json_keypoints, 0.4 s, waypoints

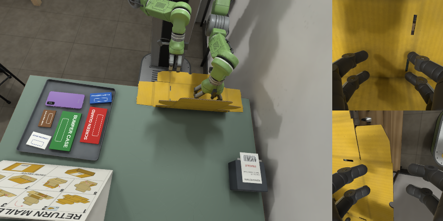R 379 13 33, 35 3 -94, -94 -2 -35, 57, tips 19 -36 137, 18 37 137, -18 37 137, -18 -36 136. L 542 174 30, 7 0 -100, -3 100 0, 60, tips 18 38 147, 18 -38 146, -18 -38 146, -18 38 146. Base. Camera 976 -60 808, -41 6 -91, -7 99 10
{"right": {"points": [336.7, 9.5, 145.7, 415.0, 13.4, 47.0, 342.8, 12.0, 19.8], "thumb": [18.5, -36.4, 137.2], "index": [18.4, 36.7, 136.5], "middle": [-18.4, 36.7, 136.8], "ring": [-18.4, -36.2, 136.4]}, "left": {"points": [532.8, 173.5, 149.4, 540.5, 213.5, 29.7, 543.1, 133.8, 29.8], "thumb": [18.4, 37.8, 146.7], "index": [18.4, -37.9, 146.3], "middle": [-18.4, -37.9, 146.3], "ring": [-18.4, 37.5, 146.1]}, "base": [0.0, 0.0, 0.000]}

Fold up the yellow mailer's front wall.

{"right": {"points": [341.8, 41.0, 107.4, 424.4, 43.4, 12.2, 353.5, 41.6, -18.1], "index": [18.4, 36.8, 136.4]}, "left": {"points": [541.2, 172.9, 128.2, 546.8, 212.5, 8.2, 548.7, 132.6, 8.6], "thumb": [18.4, 38.1, 146.7], "index": [18.4, -38.8, 146.6], "middle": [-18.4, -37.9, 146.4], "ring": [-18.4, 38.2, 146.0]}, "base": [-0.1, 0.0, 0.000]}
